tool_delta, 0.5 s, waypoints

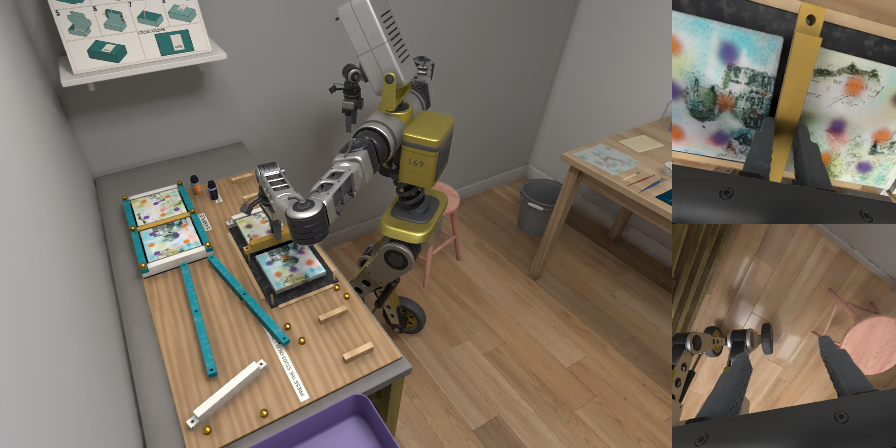R 55 811 1610, 0 100 0, 30 0 95, 66. L -186 853 999, 0 100 0, -47 0 88, 19. Base. Camera 944, -1 63 77, 100 1 0

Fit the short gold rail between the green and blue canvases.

R500500500 L500500510500500500481
